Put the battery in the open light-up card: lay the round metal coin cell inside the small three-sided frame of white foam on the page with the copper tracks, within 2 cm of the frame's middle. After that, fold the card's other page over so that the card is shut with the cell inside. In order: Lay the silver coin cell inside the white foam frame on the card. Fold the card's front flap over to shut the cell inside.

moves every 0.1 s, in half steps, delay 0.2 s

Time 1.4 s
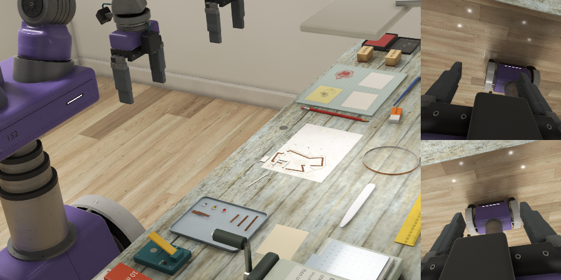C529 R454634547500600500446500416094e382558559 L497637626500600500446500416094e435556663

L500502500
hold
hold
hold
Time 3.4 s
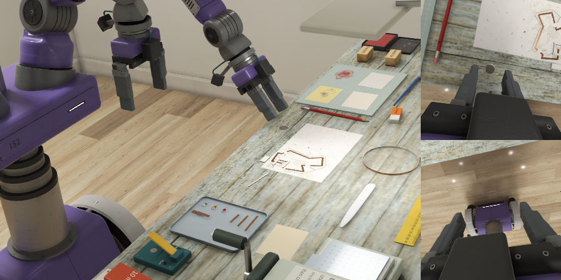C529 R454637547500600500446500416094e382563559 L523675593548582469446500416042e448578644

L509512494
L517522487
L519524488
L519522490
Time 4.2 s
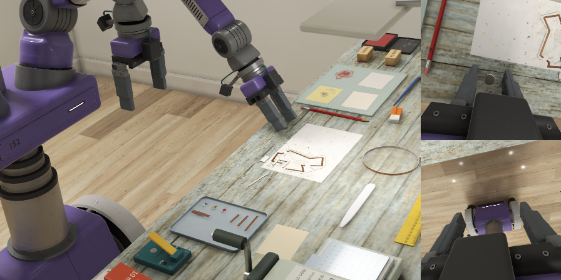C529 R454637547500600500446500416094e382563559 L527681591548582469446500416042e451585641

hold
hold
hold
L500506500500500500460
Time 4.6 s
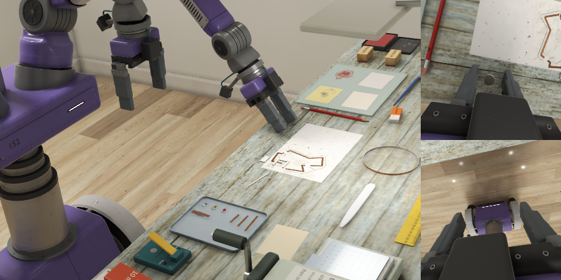C529 R454637547500600500446500416094e382563559 L527681590548582469446500416042e452585641

L500506500500500500460
L500506500500500500460
L500506500500500500468
hold
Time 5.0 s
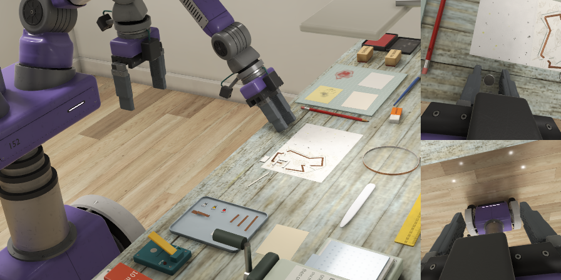C529 R454637547500600500446500416094e382563559 L527681590548582469446500416025e451585640

hold
hold
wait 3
L483476513
L466446515
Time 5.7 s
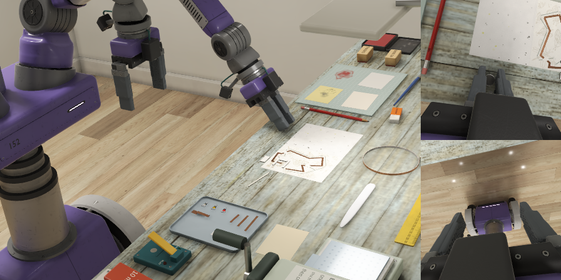C529 R454637547500600500446500416094e382563559 L527681590549582469446500416019e451585640

L467438481
L478458440
L494480413
L502494400
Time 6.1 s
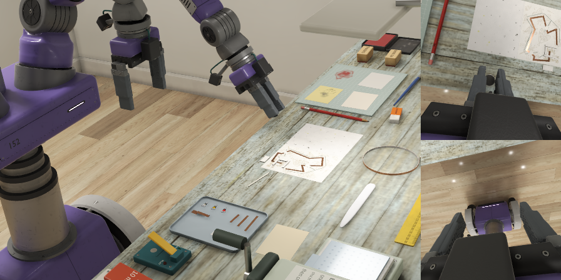C529 R454637547500600500446500416094e382563559 L521672588549582469446500416019e446577641

L504500403
L502500441
hold
hold
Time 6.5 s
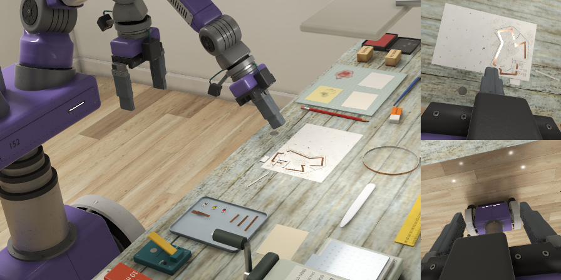C529 R454637547500600500446500416094e382563559 L522670568548582469446500416000e444582628

L495504525500500500540
L487508550500500500540
L485508562500500500540
L485508562500500500539
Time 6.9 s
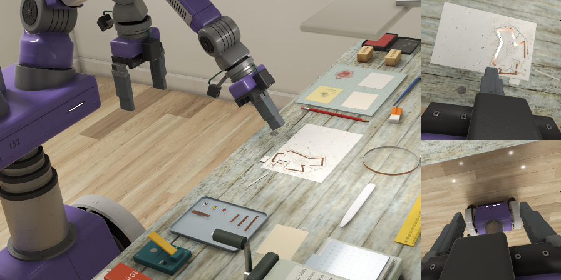C529 R454637547500600500446500416094e382563559 L521671571548582470446501416000e444582628

L487510561
L488510557
L491506535
hold
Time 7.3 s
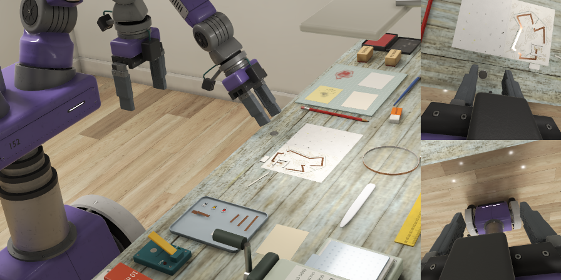C529 R454637547500600500446500416094e382563559 L518673585549582470446500416042e443576635

L500500498500502500500
hold
hold
L509512494
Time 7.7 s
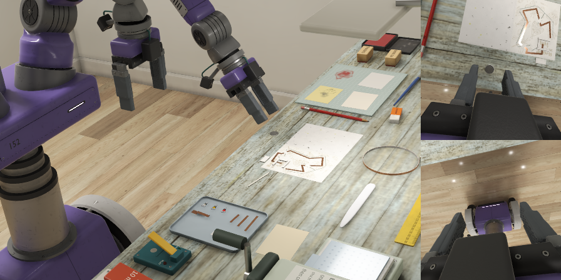C529 R454637547500600500446500416094e382563559 L517673588548582469446500416042e443574637

L517526489
L519532488
L519528488
L512520492
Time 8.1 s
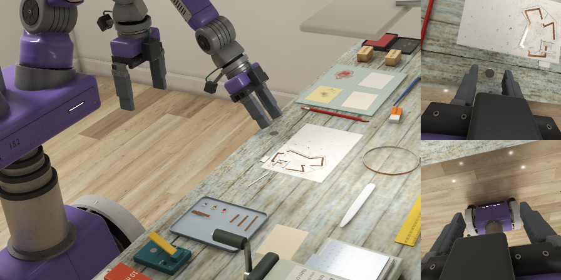C529 R454637547500600500446500416094e382563559 L519677586548582469446500416042e445577636

L504512499
L500510500
L500508500
L502504498
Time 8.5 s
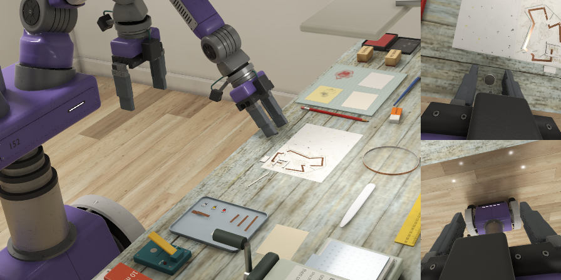C529 R454637547500600500446500416094e382563559 L521681585548582469446500416042e447582634

hold
L502502500500500500460
L500502500500500500460
L500502500500500500460
hold
L499502496500500500473
